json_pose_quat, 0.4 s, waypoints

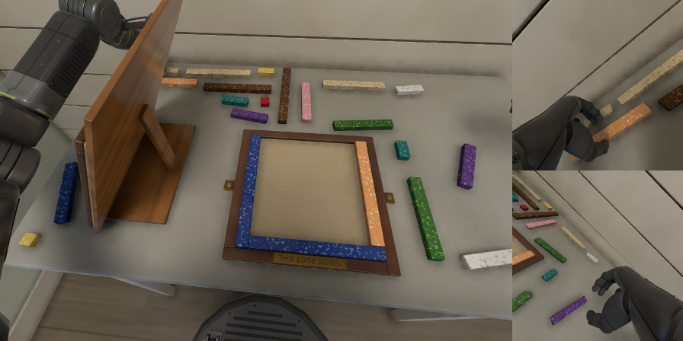R 481 -396 953, 0 0 -100, 98 18 0, 34, tips 14 23 124, 24 71 125, 6 72 125, -10 40 66, -21 39 60. L 703 339 838, 0 0 -100, -100 -1 0, 33, tips 15 -23 125, 24 -71 126, 7 -71 126, -10 -40 66, -21 -39 59. Base. Head 6 47. Camera 159 8 1239, 54 7 -84, 10 -99 -2
{"right": {"position": [0.481, -0.396, 0.953], "rotation": [0.001, -0.641, -0.767, 0.001], "gripper": 0.034, "thumb": [0.014, 0.023, 0.124], "index": [0.024, 0.071, 0.125], "middle": [0.006, 0.072, 0.125], "ring": [-0.010, 0.040, 0.066], "little": [-0.021, 0.039, 0.060]}, "left": {"position": [0.703, 0.339, 0.838], "rotation": [0.003, -0.712, 0.702, 0.000], "gripper": 0.033, "thumb": [0.015, -0.023, 0.125], "index": [0.024, -0.071, 0.126], "middle": [0.007, -0.071, 0.126], "ring": [-0.010, -0.040, 0.066], "little": [-0.021, -0.039, 0.059]}, "base": [0.000, 0.000, 0.000], "head": [0.106, 0.821]}

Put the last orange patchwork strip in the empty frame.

{"right": {"thumb": [0.015, 0.022, 0.124]}, "left": {"position": [0.702, 0.339, 0.822], "rotation": [0.003, -0.711, 0.703, -0.002], "gripper": 0.034, "thumb": [0.014, -0.023, 0.125]}, "base": [0.001, 0.000, -0.001]}
